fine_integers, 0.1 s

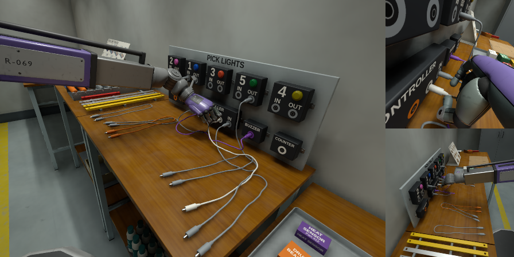R 777 -172 62, 45 -20 -87, -3 -98 21, 6, tips 18 30 104, 18 66 105, 7 36 86, -9 31 78, -18 32 70. Base. Camera 232 -633 390, 61 65 -46, 75 -66 6
77709,-17154,6246,28537,329,6821,597,1764,2988,10377,1808,6569,10510,660,3601,8594,-853,3119,7790,-1837,3236,6990,0,0,0

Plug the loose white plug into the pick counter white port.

72638,-16655,8848,28551,457,6822,616,1761,2982,10377,1795,6587,10515,628,3659,8686,-843,3149,7781,-1811,3279,7063,8,-3,2
